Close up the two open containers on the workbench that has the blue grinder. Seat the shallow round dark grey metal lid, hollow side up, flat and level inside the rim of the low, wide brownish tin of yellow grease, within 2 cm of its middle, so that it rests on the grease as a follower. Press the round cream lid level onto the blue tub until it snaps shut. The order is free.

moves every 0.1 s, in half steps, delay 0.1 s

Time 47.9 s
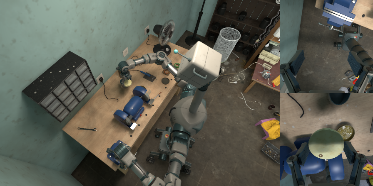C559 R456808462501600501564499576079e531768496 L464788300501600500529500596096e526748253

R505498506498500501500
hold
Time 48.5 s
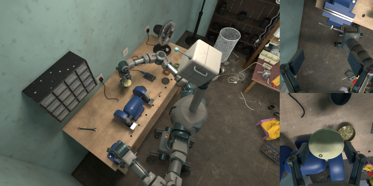C559 R456809463500600500564500577079e529768494 L465787301500600500529500596096e526749252

R503496497
hold
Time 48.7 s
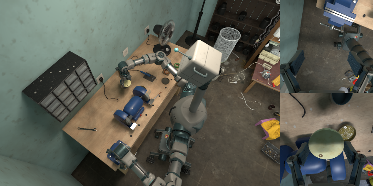C559 R455808462500600500564500577079e528767494 L465788300501600500529500596096e526749251

hold
R498510517
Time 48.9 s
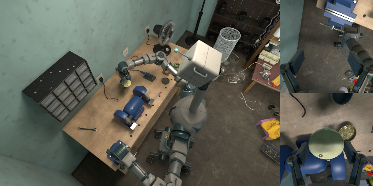C559 R455808462500600500564499577079e528767493 L464788300501600500529500596096e526749251

R491524533
R482538554
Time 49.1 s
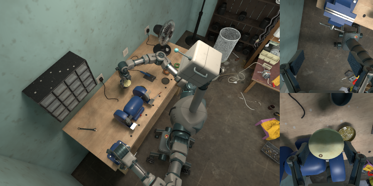C559 R455810464500600500564499577079e528768494 L465788300500600500529500596096e526749251

R474550570
R472558577
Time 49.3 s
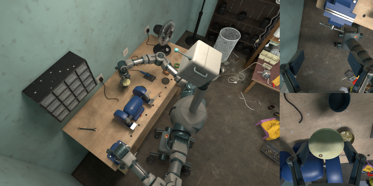C559 R453813468501600500564500577079e528770495 L465788300500600500529500596096e526749251

R470560578
R472558577
